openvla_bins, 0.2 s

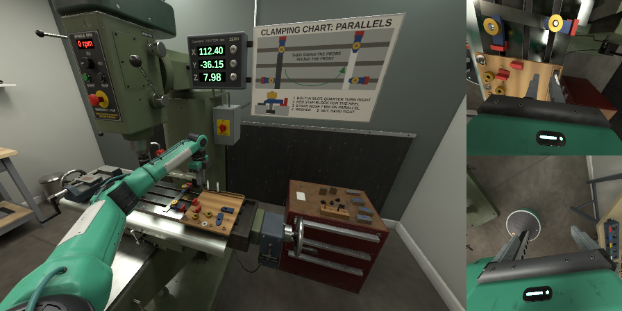R 538 169 42, 0 91 41, 85 21 -48, 110. L -161 125 846, 1 91 40, 32 -39 86, 22. Base. Head 32 24. Camera 552, 0 -91 -41

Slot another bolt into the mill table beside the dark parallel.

128 128 128 128 128 128 255 144 121 139 129 85 109 52 128 128 128 128 128
